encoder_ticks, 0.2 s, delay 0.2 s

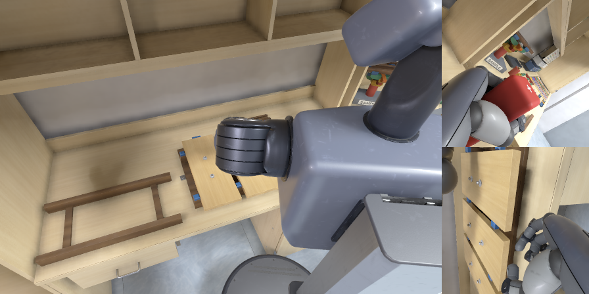R joints 26 38 -117 113 107 61 56, 242 12 855, 32 94 12, 72 -16 -68, 10, tips 18 29 106, 18 65 108, 6 43 74, -10 40 66, -22 39 59. L joints 53 8 -98 66 79 27 72, 535 -199 942, -10 -99 0, -99 10 0, 3, tips 16 -38 121, 21 -58 123, 4 -54 121, -12 -56 120, -26 -71 108. Torso joints 772. Base. Camera -271 243 1624, 69 5 -72, 8 -100 1
2344,2485,712,3329,3271,2737,2682,10,18,29,106,18,65,108,6,43,74,-10,40,66,-22,39,59,2645,2144,930,2801,2944,2354,2869,3,16,-38,121,21,-58,123,4,-54,121,-12,-56,120,-26,-71,108,772,0,0,2048

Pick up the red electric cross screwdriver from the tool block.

2343,2484,711,3328,3269,2738,2681,10,17,29,106,18,65,108,6,43,74,-10,40,66,-21,39,59,2643,2169,976,2861,2987,2307,2798,0,16,-59,112,20,-44,118,4,-54,121,-12,-55,119,-26,-67,109,772,0,0,2048
